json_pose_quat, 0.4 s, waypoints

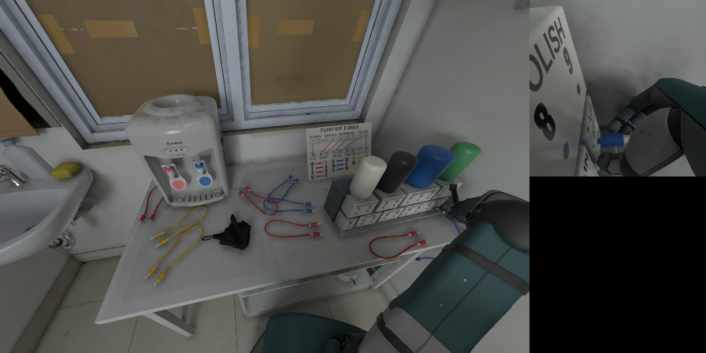R 634 -450 790, 67 14 -73, 5 -99 -14, 26, tips 12 27 124, 21 68 126, 4 68 125. Base. Camera 22 189 1397, 73 15 -66, 20 -98 0
{"arm": {"position": [0.634, -0.450, 0.790], "rotation": [0.074, -0.931, 0.004, -0.359], "gripper": 0.026, "thumb": [0.012, 0.027, 0.124], "index": [0.021, 0.068, 0.126], "middle": [0.004, 0.068, 0.125]}, "base": [0.000, 0.000, 0.000]}

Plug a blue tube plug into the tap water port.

{"arm": {"position": [0.633, -0.452, 0.791], "rotation": [0.060, -0.943, -0.042, -0.324], "gripper": 0.030, "thumb": [0.022, 0.022, 0.125], "index": [0.021, 0.068, 0.125]}, "base": [0.000, 0.000, 0.001]}
